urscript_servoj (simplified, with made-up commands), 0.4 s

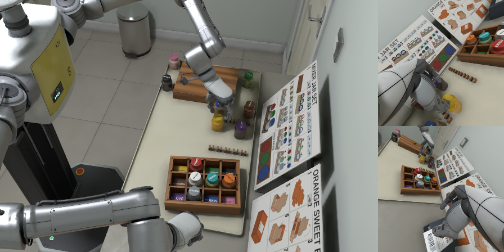R joints 74 90 -75 98 124 -53 -41, 614 -443 195, -1 0 -100, 57 82 0, 32, tips 13 17 134, 16 84 135, 7 47 80, -11 44 72. L joints 83 55 -87 98 -117 43 -131, 659 98 102, 6 -3 -100, -89 44 -6, 34, tips 13 -16 134, 16 -86 136, 7 -47 80, -11 -43 71. Torso joints 743. Base. Camera 694 -827 1099, -11 64 -76, 99 16 0
right: servoj([1.2854, 1.5792, -1.3086, 1.7163, 2.1698, -0.9221, -0.7109])
right: rq_move(177)
right: set_thumb([0.013, 0.017, 0.134])
right: set_index([0.016, 0.084, 0.135])
right: set_middle([0.007, 0.047, 0.080])
right: set_ring([-0.011, 0.044, 0.072])
left: servoj([1.4503, 0.9591, -1.5105, 1.7044, -2.0490, 0.7557, -2.2911])
left: rq_move(171)
left: set_thumb([0.013, -0.016, 0.134])
left: set_index([0.016, -0.086, 0.136])
left: set_middle([0.007, -0.047, 0.080])
left: set_ring([-0.011, -0.043, 0.071])
set_torso([0.743])
set_base([0.000, 0.000, 0.0000])

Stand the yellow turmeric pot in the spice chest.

right: servoj([1.2857, 1.5787, -1.3090, 1.7161, 2.1686, -0.9224, -0.7103])
right: rq_move(178)
left: servoj([1.4277, 0.9912, -1.5167, 1.7221, -2.0615, 0.7330, -2.3003])
left: set_index([0.016, -0.086, 0.135])
set_base([0.000, 0.000, 0.0003])
